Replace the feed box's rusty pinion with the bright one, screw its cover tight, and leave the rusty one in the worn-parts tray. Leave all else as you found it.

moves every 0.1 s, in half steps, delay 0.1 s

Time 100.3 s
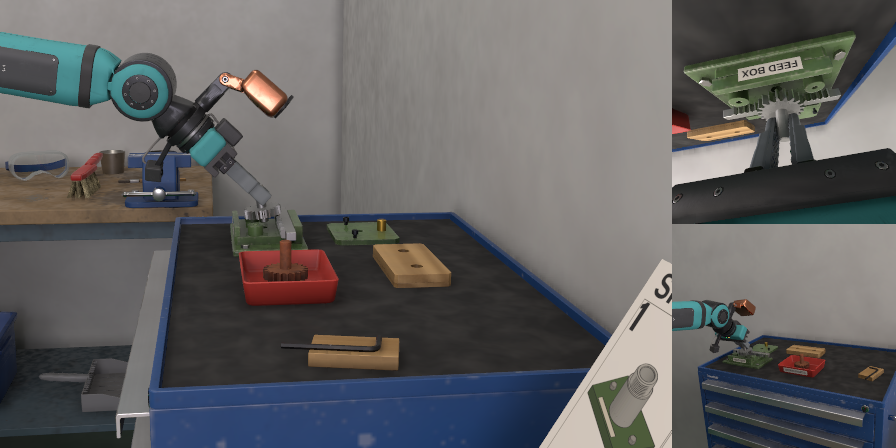C513 R474567560571570514480501598013

R496508499
R496506499
R494502500
R492500500
hold
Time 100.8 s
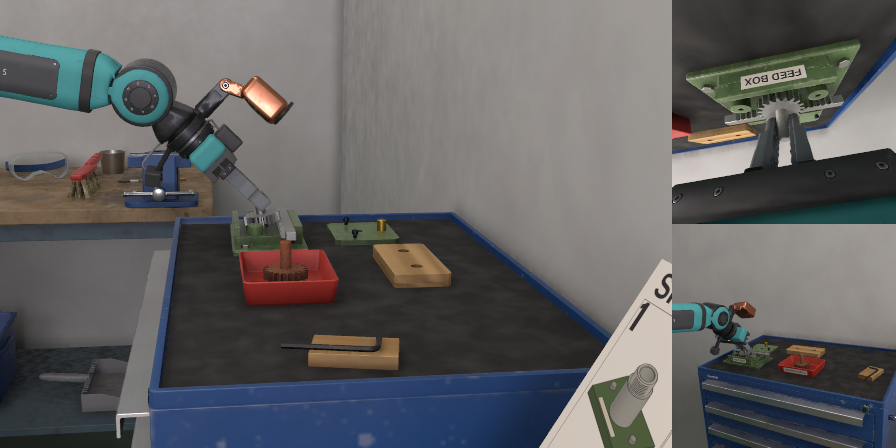C513 R474569560570570513480501598013

R496500499501500504500
R498500499499500510500
R500502500499500516500
R502504501497500518500
R502506501497500518500
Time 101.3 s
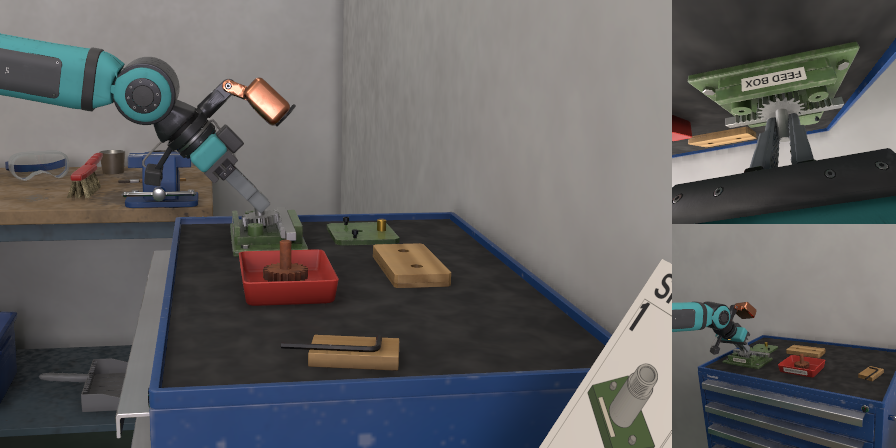C513 R473569560567573513480501598013

R502504501497500518500
R502506501
R500504500500500508500
hold
hold
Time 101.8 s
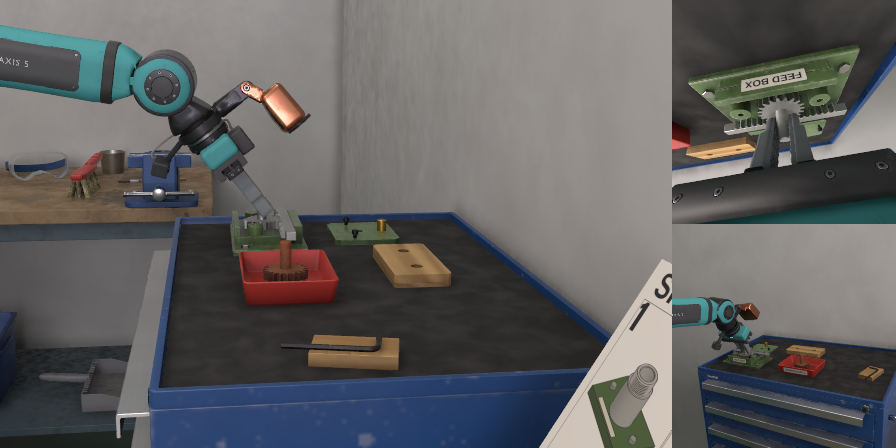C513 R474571560559580512480500598013

hold
R498500499500500500523
hold
hold
hold
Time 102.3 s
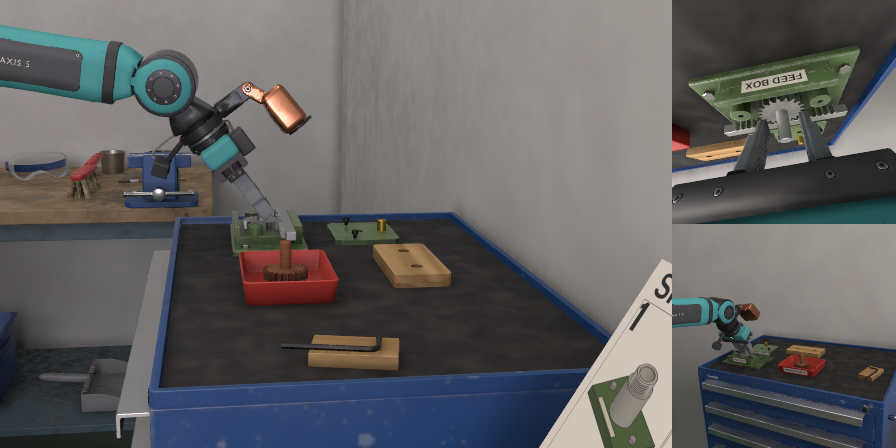C513 R474571560558581512480500598036

R498494499
R498472501
R498446501496494501540
R517440507481474509540
R542452514464450517540
R567480521451428525540
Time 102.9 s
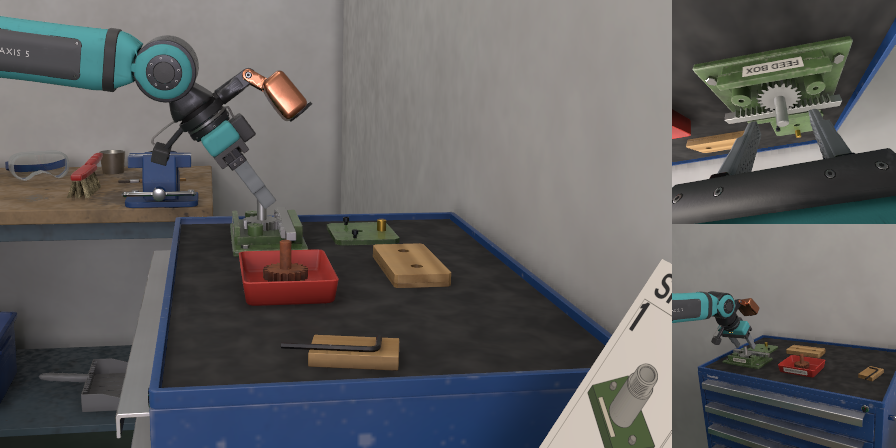C513 R474565560557581512476503597070

R580498525448418529500
R580504525451412532500
R580504525457408533500
R580506525463406535500
R581510523467406534500
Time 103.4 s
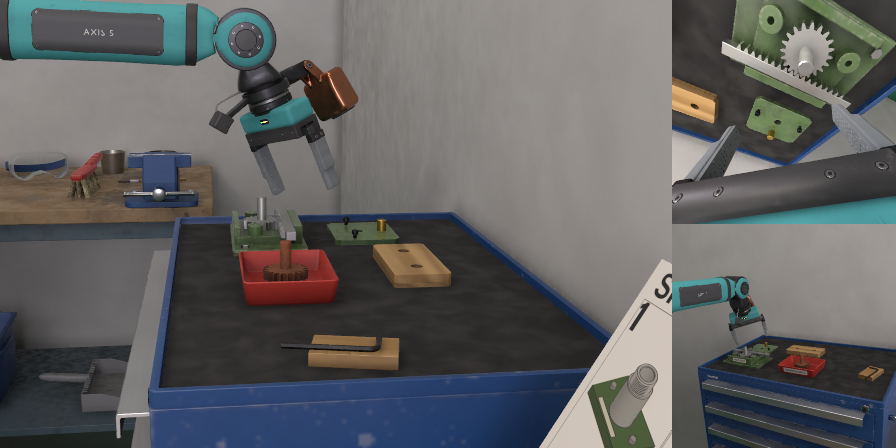C513 R490564565534594507426522564110

R577516522474408534500
R571522520480414532500
R557530518487428530500
R546534515491444523500
R528536510496462515500
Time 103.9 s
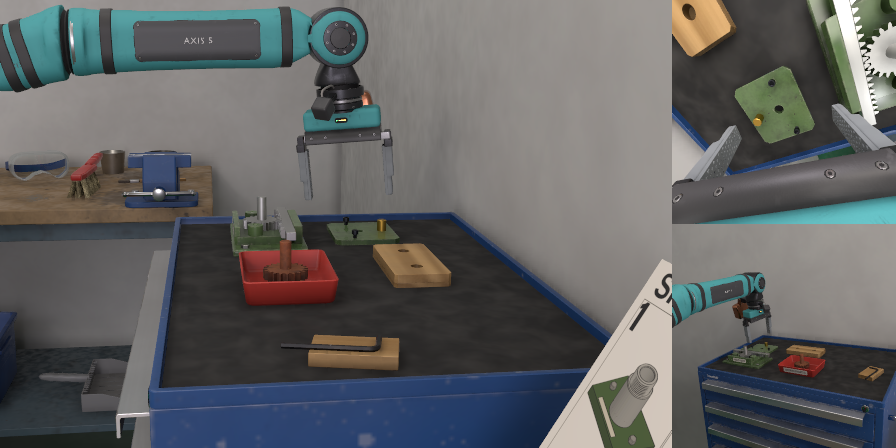C513 R506567570508600502400508503110

R515532506498478508500
R503524503
R500510500499498502500
hold
R500500500
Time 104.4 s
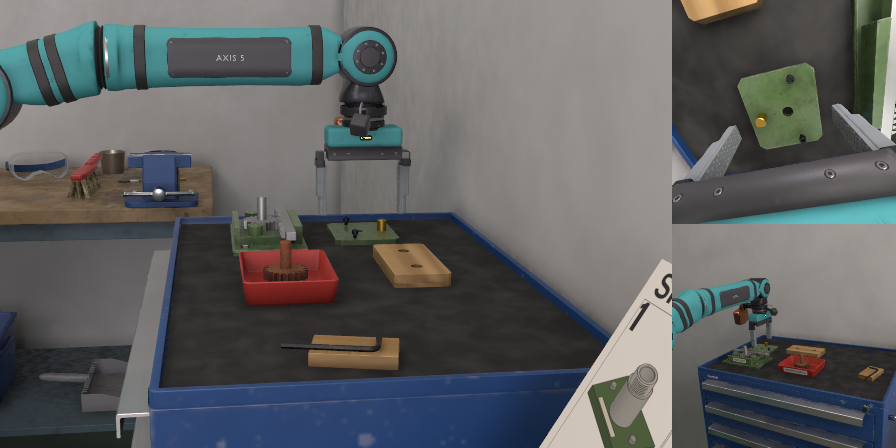C513 R509574571500600500401500485110

hold
hold
R498516499
R500534500
R500544500
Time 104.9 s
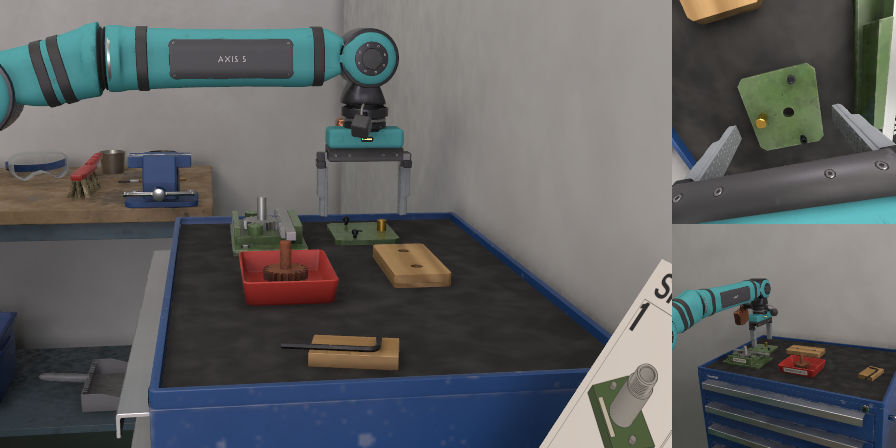C513 R510574571500600500401500486110

R500538500
R498524501
hold
hold
hold
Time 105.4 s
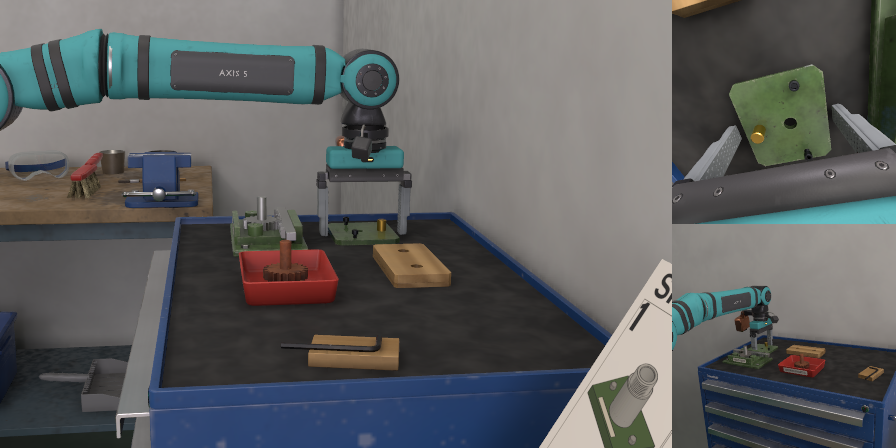C513 R510582571500600500401500486110

hold
R496496499500500500460
R496496499500500500460
R496496499500500500460
R498498499500500500490
R498494499500500500490
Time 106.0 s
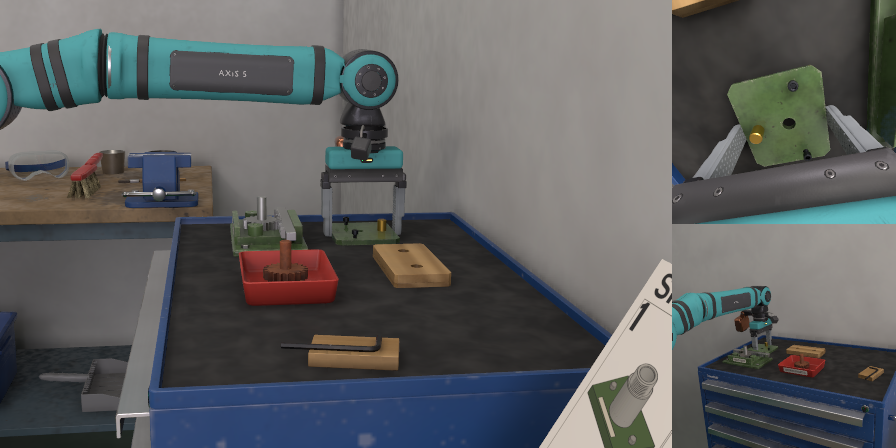C513 R510582571500600500401500486096

R498484499500500500490
R498468499
R498448501
R496430501
R492412500
R483404495
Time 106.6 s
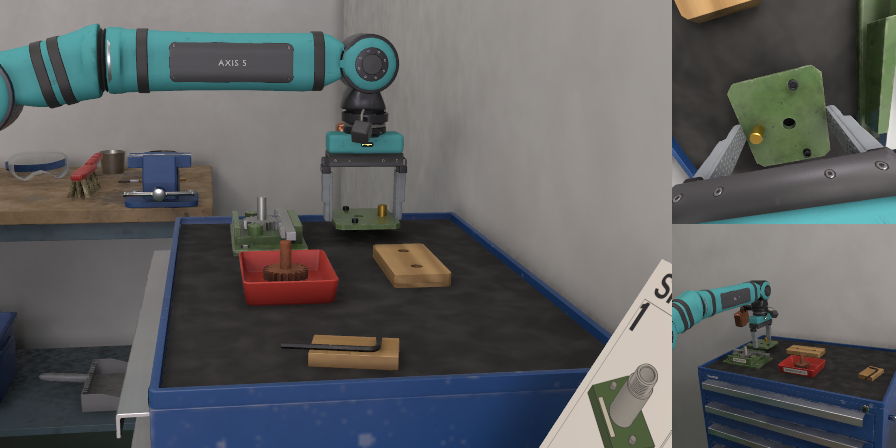C513 R510574571500600500401500486096

R458414488
R431434480
R410460474
R398476471
R400488471
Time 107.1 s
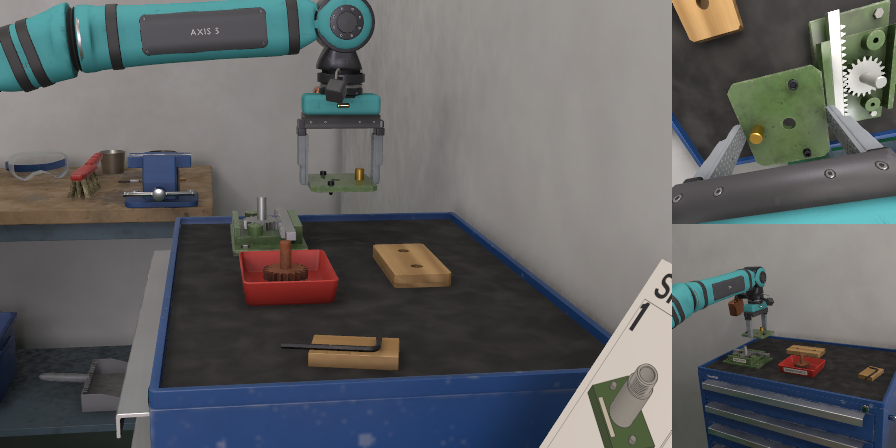C513 R499561568500600500401500486096

R404494472
R413494475
R421494477
R433494481
R444496484
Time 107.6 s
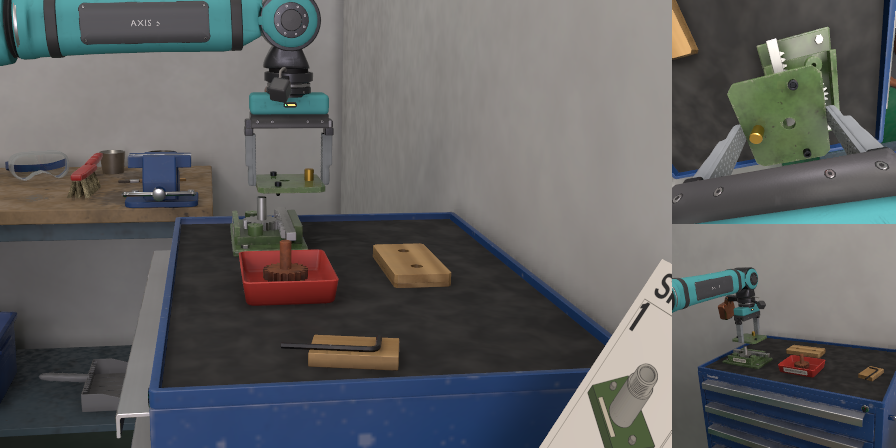C513 R481561562500600500401500486096

R460502488
R475508493
R487508496
hold
hold
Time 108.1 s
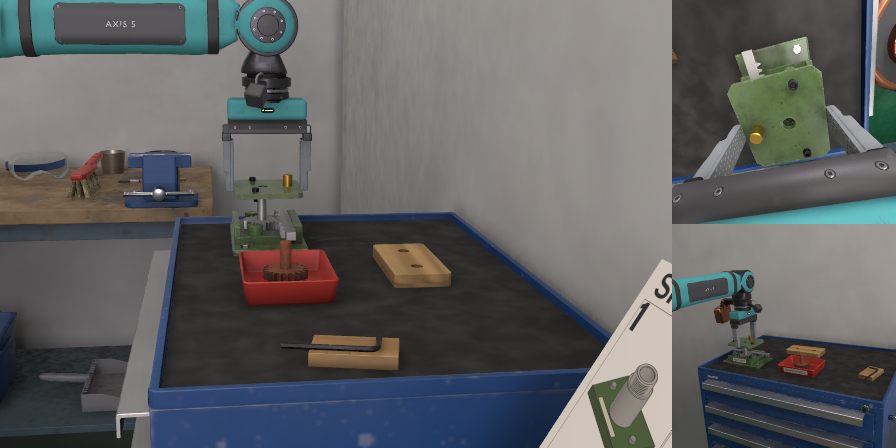C513 R474563560500600500401500486096

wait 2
R498494501499500504500
R498496501499500510500
R499500502498500516500
R500506500498500516500
R500506500499500512500
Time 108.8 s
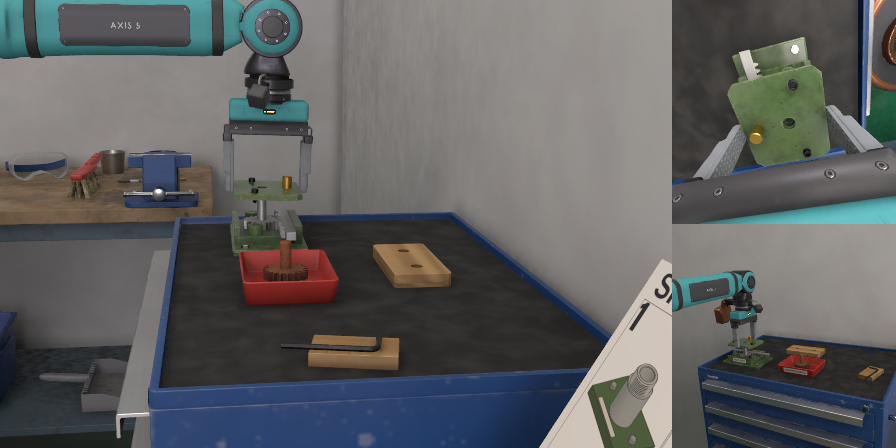C513 R474564560495600499401495486096

R496502501
R494498500
R492496500
R494498500499500498500
R496498499500500492500
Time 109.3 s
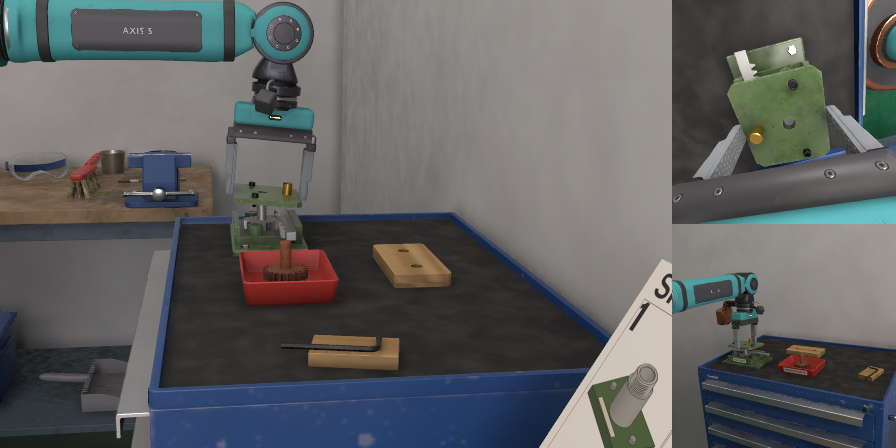C513 R474565560490599499402490486096

R498500499502500486500
R498502499503500482500
R500506500502500484500
R499508502
R499510502
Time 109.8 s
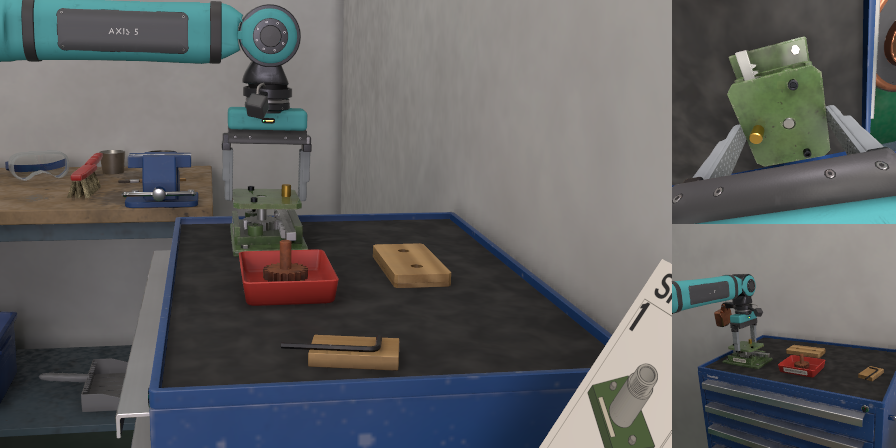C513 R474567560499600500401499486096

R498508501
R498508499
R498508499
R498508499
R498508499
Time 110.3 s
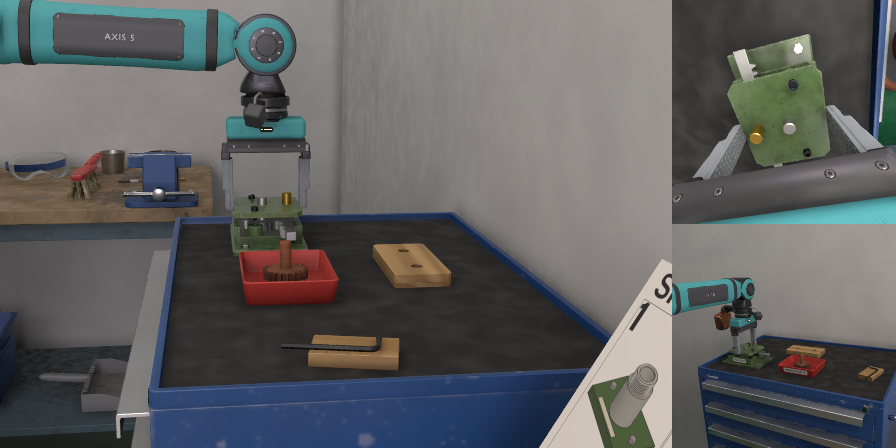C513 R474570560500600500401500486096

R498508501
R498508501
R498506501
hold
R498500499
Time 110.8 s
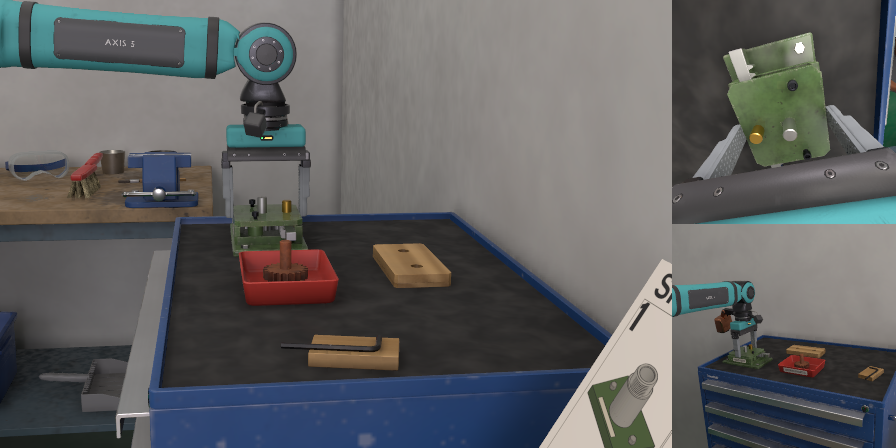C513 R474573560500600500401500486096

R498494499500500500500
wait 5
R498494501501500498514
R498498499
hold
hold
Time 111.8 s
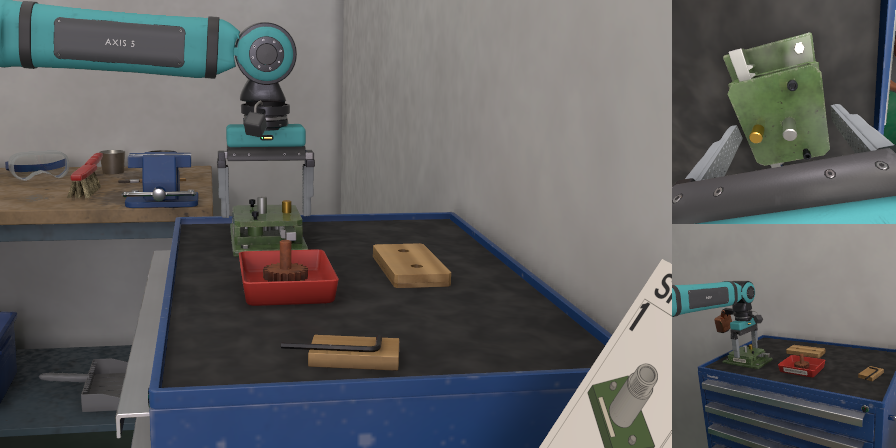C513 R474572560500600500401500486110

hold
R496490507
R495480517
R493476531
R492482541
